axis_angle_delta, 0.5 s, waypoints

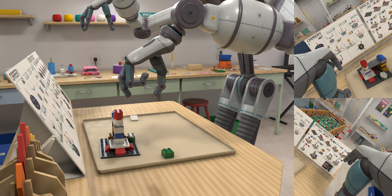R 650 -300 428, 0 0 -100, 100 0 0, 119, tips 21 -14 152, 30 130 154, 6 130 155. L 730 407 225, -2 -9 -100, -97 25 -1, 42, tips 21 -15 149, 22 -101 150, 9 -55 93. Camera 1064 1140 390, -42 -88 -22, -90 43 -1

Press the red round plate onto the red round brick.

done
